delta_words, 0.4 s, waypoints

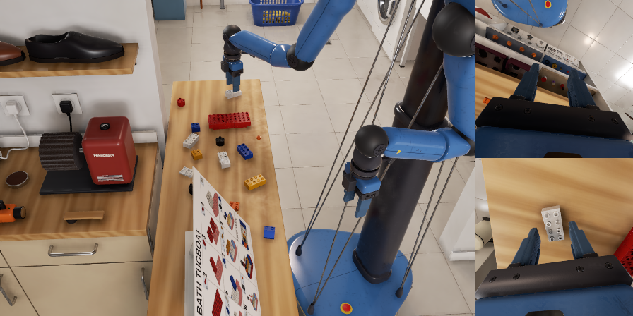R -21 984 1559, 0 100 0, 45 0 -89, 50. L 312 877 794, 0 100 0, 33 0 -94, 49. Base. Camera 1034, 0 67 75, 100 0 0

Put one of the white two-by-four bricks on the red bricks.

R down 22 tipaway 0 L right 0 B500500500
